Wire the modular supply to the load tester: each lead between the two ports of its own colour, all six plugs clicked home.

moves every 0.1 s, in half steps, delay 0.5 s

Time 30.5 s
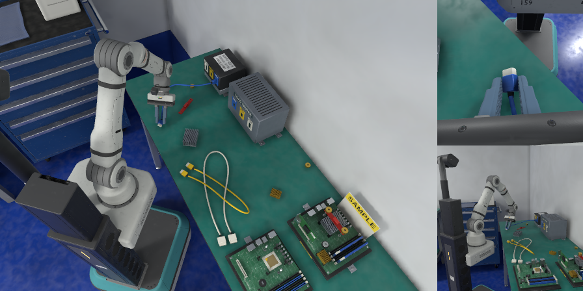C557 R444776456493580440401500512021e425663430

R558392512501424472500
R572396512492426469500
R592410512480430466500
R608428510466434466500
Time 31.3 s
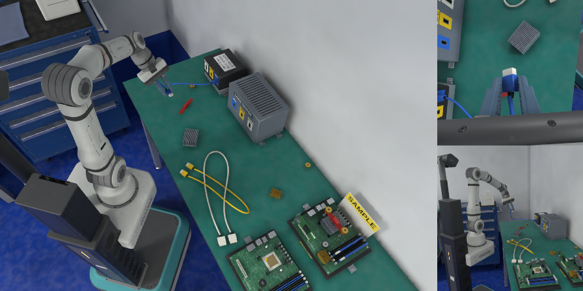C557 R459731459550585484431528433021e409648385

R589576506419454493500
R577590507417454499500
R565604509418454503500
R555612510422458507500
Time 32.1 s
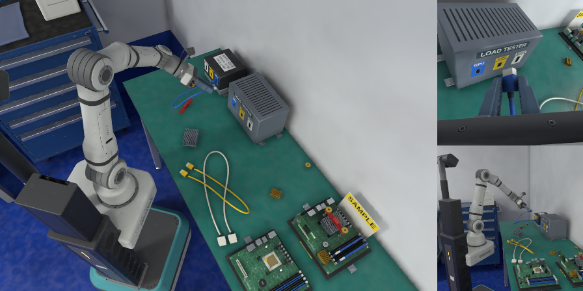C557 R502734463583552479505455411021e420652406

R508532503
R502512502
hold
hold
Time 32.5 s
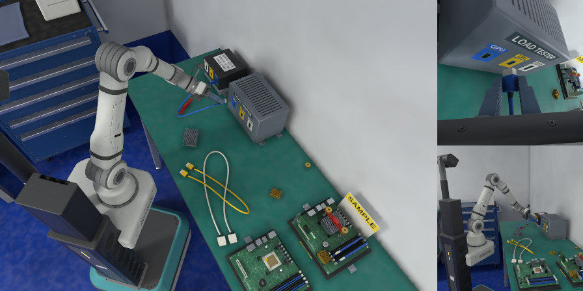C557 R513756466586546477526422444021e432662424

R506504503
R515506508
R519506510498500500500
R517502510
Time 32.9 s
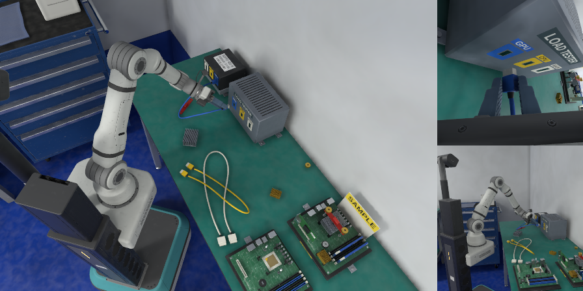C557 R515765467585546475529419449021e436667430

R513500507
R511500505
R509500505
R506500503
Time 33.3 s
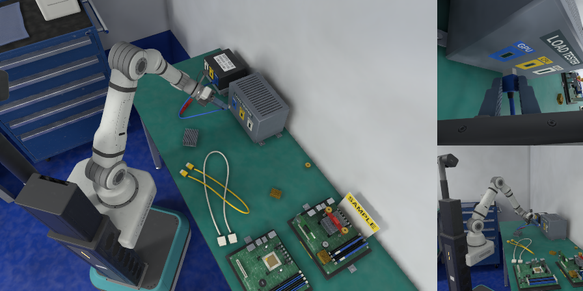C557 R517765468585546475529419449021e437667431

R504500504
R504498504
R506500503
R506500503
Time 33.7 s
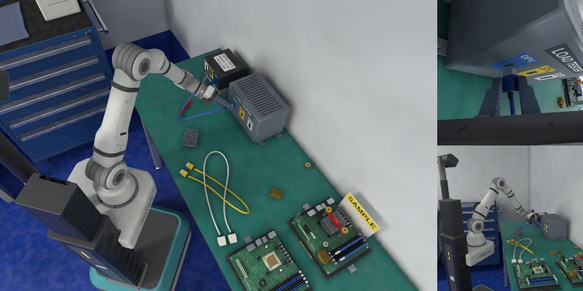C557 R520766469585546474529419450021e439669432

R508500503
R509500505502498500500
hold
R506500503
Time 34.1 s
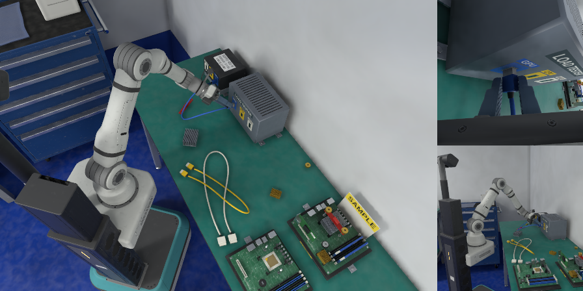C557 R521766470585546474529419449021e439670433

hold
hold
R511500505
R513500505
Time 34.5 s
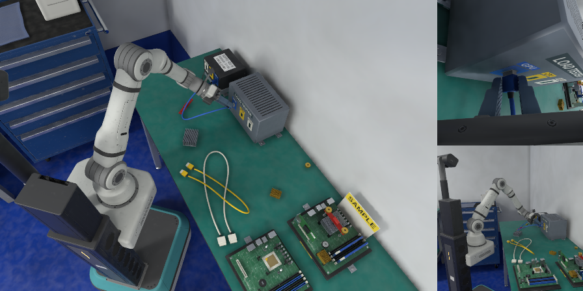C557 R522766470585546474529419449021e440670433

R515500506
R517500506
R519502506500496498500
R517502506
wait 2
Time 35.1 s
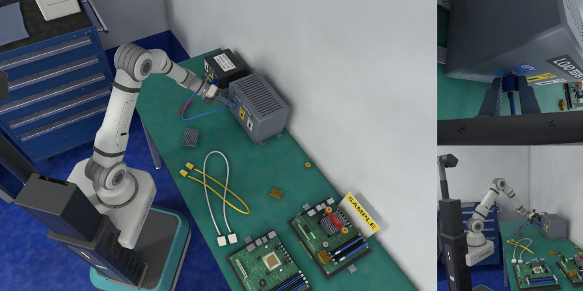C557 R522766470585546474529419449021e440670433

R508500503500498500500
R502498502500500502500
R500498500
R498498500
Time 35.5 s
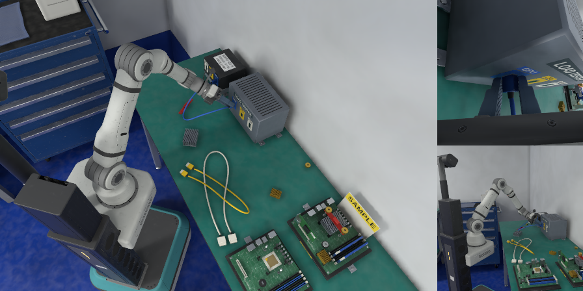C557 R523766471585546475529419449021e441671433

hold
hold
R498498500500500500513
hold
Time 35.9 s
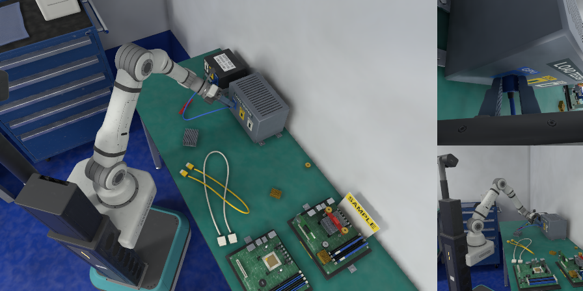C557 R523766471585546474529419449021e441670433

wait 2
R500500498
hold
R490496501
R475486507500498500500
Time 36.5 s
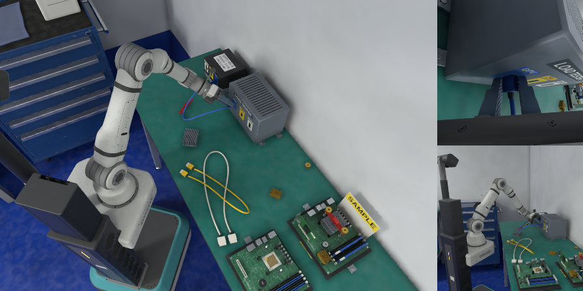C557 R523766471585547474529419449021e440670433

R454466501504498498500
R440438489512500497500
R440428466530514497500
R451440443550536498500
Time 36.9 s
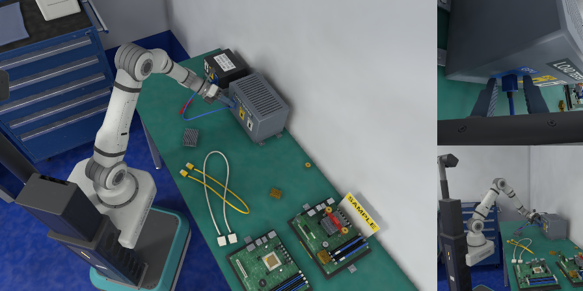C557 R523766471585547474529419449034e440670433

R462464430561556501510
R467478425563566501500
R470486427560570499500
R472492431556572500500
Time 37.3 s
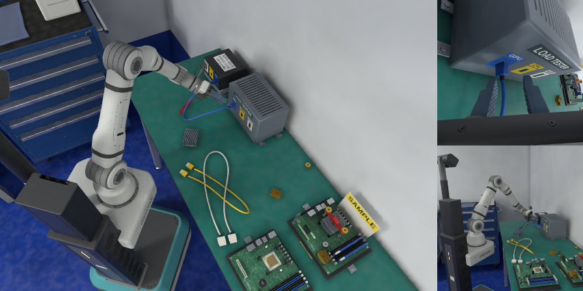C557 R513757470585547477528422444034e434665428

R473498435552574500500
R473502439550574498500
R475502440546576499500
R475504442542578499500
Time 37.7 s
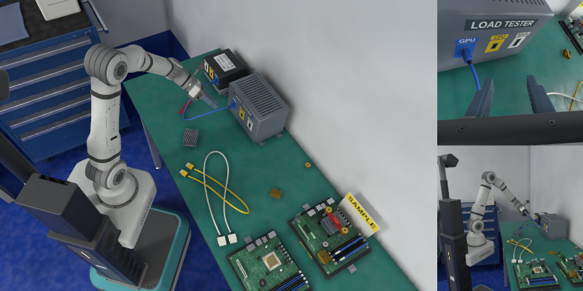C557 R505749455574559468498454411044e426656414

R476506444538580500500
R476508446536580498500
R476508450534580498500
R476510450530582499500
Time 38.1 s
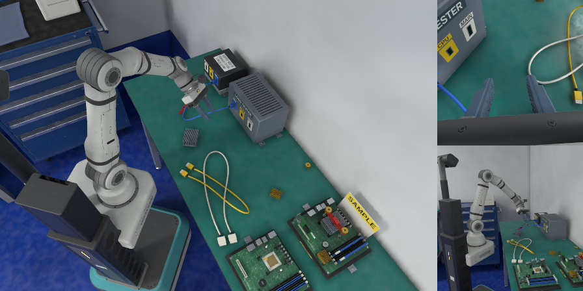C557 R499749442555573459450489414044e424653405

R477510452526584501500
R477512452523584504500
R477514454521584504500
R477514456519586504500
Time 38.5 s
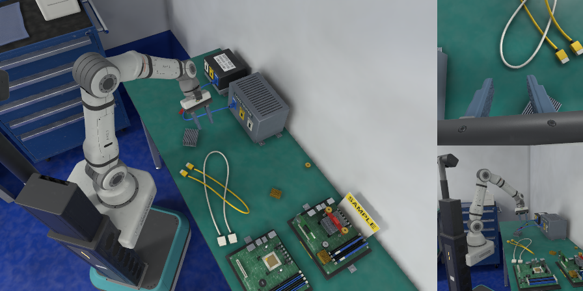C557 R495750432533584456414508449044e424651399

R477514458515586506500
R479514458513586509500
R479516458509586511500
R479518460508586513500
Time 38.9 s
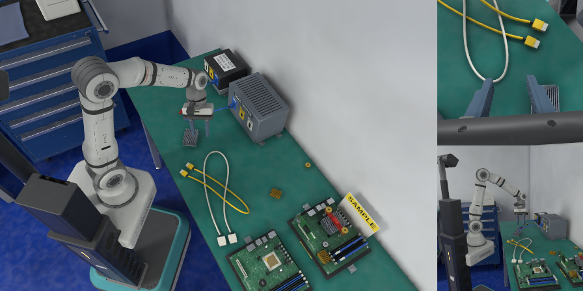C557 R489753420504593463402511517044e424650394

R480520462506586515500
R482522462504584518500
R481524460502582520500
R482528462503582524500
